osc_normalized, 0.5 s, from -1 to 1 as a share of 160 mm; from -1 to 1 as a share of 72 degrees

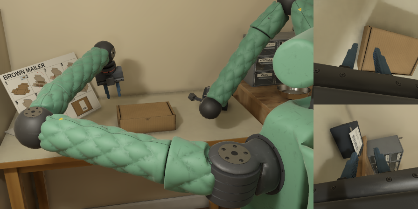R 724 -129 120, 79 -60 -10, 8 -6 99, 36. L 857 290 150, 22 -20 -96, -26 -96 14, 36. Camera -534 713 698, 84 -38 -38, -42 -91 -2

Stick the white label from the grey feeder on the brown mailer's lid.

[0.344, -0.245, -0.258, -0.002, 0.001, -0.006, 0.56, 0.005, 0.001, -0.005, 0.000, 0.000, 0.000, 0.35]
